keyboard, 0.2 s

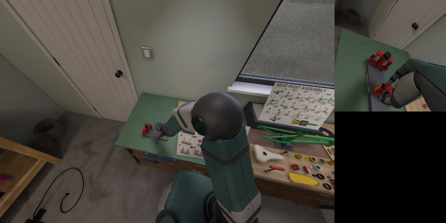R -52 716 363, 3 100 -2, -54 3 84, 13, tips 16 27 125, 15 66 125, 7 44 74. Base. Head 25 52. Camera 858, 0 79 62, 100 0 0

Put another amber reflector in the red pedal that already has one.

> a1 f6 w17 i2 q3 l1 x1
